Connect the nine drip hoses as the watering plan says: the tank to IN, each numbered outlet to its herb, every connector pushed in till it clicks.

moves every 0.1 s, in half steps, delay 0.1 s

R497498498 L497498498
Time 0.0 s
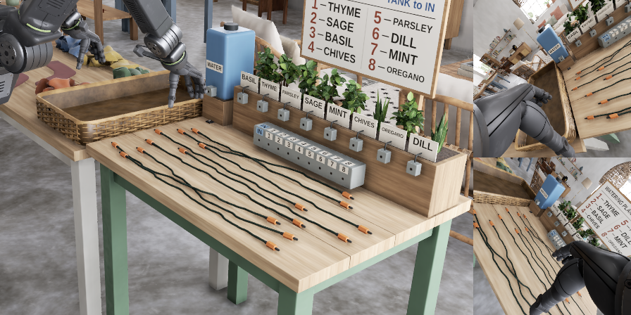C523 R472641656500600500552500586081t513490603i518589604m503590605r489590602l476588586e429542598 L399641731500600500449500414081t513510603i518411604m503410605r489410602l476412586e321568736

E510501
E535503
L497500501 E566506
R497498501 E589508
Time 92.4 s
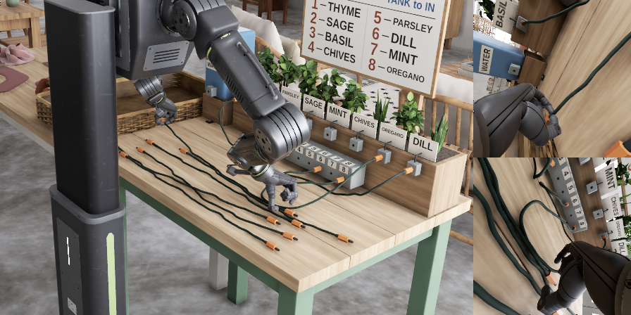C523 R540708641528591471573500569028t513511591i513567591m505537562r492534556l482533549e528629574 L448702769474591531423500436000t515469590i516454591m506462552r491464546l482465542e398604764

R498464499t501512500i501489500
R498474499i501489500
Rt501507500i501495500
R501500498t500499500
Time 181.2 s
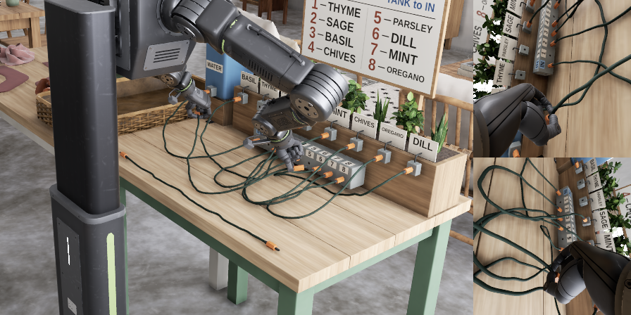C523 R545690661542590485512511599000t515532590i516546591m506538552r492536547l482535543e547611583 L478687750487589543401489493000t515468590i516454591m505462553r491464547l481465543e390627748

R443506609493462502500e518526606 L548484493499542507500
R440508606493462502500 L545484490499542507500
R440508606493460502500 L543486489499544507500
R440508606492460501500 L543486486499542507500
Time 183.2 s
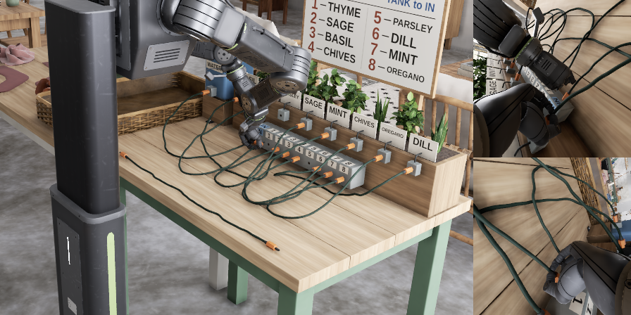C523 R523705730544590506438526574000t515532590i516546592m505538552r492537547l482535542e538618652 L516682753513590543438474574000t515468590i516454591m505462552r491464546l481465542e425620758

Rm500499501l500500501 Lm500500501
L500498494
hold
hold
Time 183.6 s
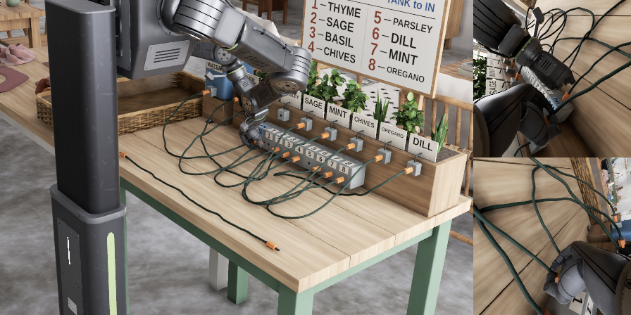C523 R523705730544590506438526574000t514532590i515547592m506538552r492537546l481535542e538618652 L516682753513589543438474574000t515468590i516454591m505462552r491463546l481465542e425620758

Lr500501501l501500501
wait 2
R504502495497502503500 L500502503497500503500
R508506494495506506500 L500504506496498505500
R508506494495506506500 L500506506496496505500
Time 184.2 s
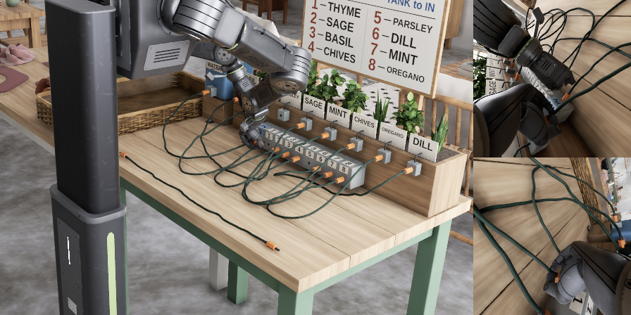C523 R523705730544590505438526574000t514532590i516547592m506538552r492537546l481535543e538618652 L516682753513590542438474574000t515468590i516454591m505462552r491464547l482465543e426620758

R507504495495506506500 L502504504496496505500
R505502497 L503502503
R506500500 L503498503
R506498502 L506498502
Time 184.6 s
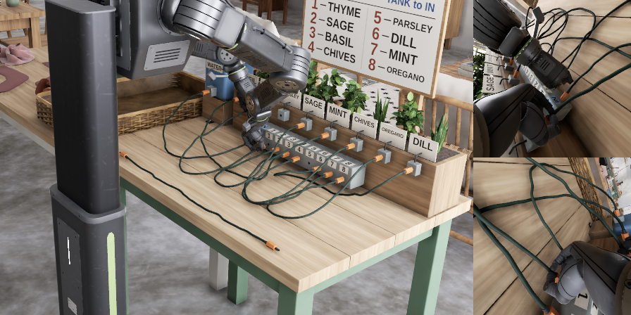C523 R525706729540591501440526575000t514532590i516547592m506538552r492537546l481535543e537618653 L516684755509591540437474573000t515468590i516454591m505462552r491464547l482465543e427620758

R507498504 L507498504
R508496506 L509496505
R506494508 L509494505
L507494504
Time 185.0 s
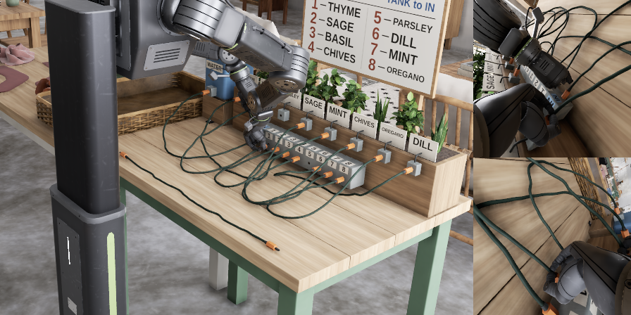C523 R526706730540592501440526575000t514532590i516547592m506538552r492537546l481535543e537618654 L518684756509591540437474573000t515468590i516454591m505462552r491464547l482465543e429620757

Rt502512493i503489493 Lt501488494i502511494
Rt502514491i503487491 Lt502486492i503513492
Rt503516490i504485490 Lt502484490i503515490
Rt503518488i504483488 Lt502482488i503517488
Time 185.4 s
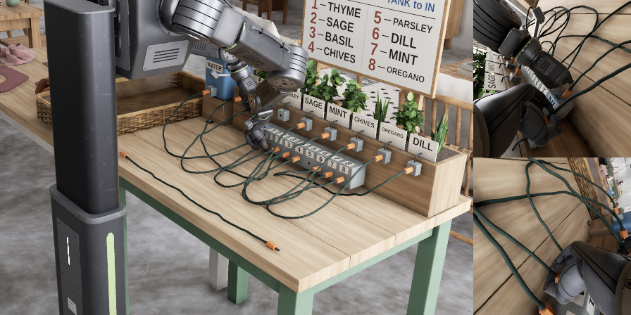C523 R526705731540592501440526575000t515532590i515546592m506538552r492537546l481535543e536617654 L518683756509591540437474573000t515468590i516454591m505462553r491464547l482465543e430620757

R503498500501500498500t504521485i505481485 L503498500t503479486i505519486
R502498501505496494500t504522484i505480484 Lt503478485i504520485
R503496503510494488500 L506496500
R505496504514492483500t504522485 L509496502500502500500
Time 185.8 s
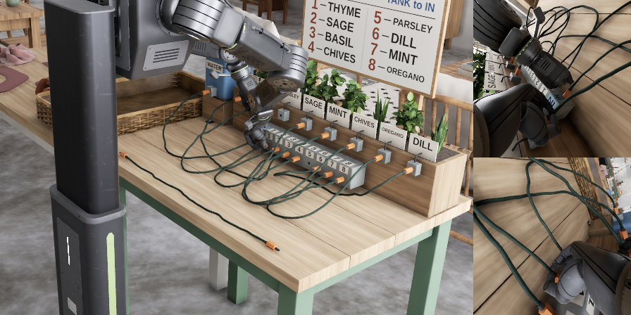C523 R526705731541591502439526575000t515532590i516546591m506538552r492537546l481535543e536617654 L518683756509591540437474573000t515468590i516454591m505462553r491464547l482465543e430620757

R508496506516490484500 L510496503
R512498507 L512498507
R514500509505496494500 L514500509
R518500510503500497500e497492513 L517500511
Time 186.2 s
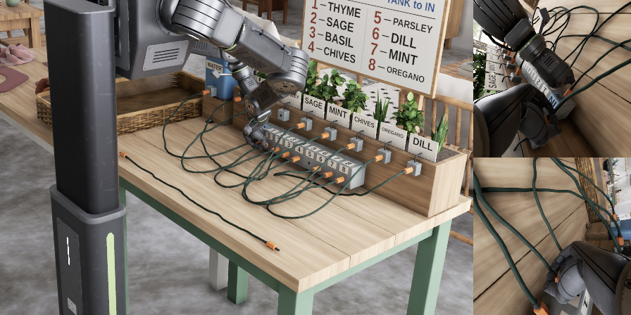C523 R527705732549587511438525574000t515532590i516547591m506538552r492537546l481535543e537619652 L519683756510591540438474574000t515468590i516454591m505462553r491464547l482465543e431619757

R518500513e496490515 L517500514
R522500514 L518500515
R522500514 L518500515
L518502513
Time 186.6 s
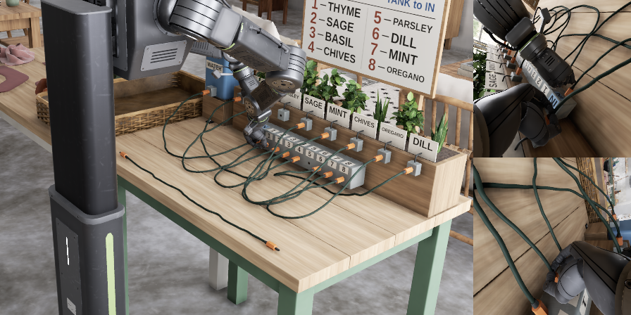C523 R527705733550586512438525574000t515533589i516546591m506538552r492537546l481535543e536618654 L520682757510591540438474574000t515468590i516454591m505462553r491464547l482465543e433619757

hold
hold
hold
R510500506t503521486i504480486r500499501 L509502505t503479486m500501500
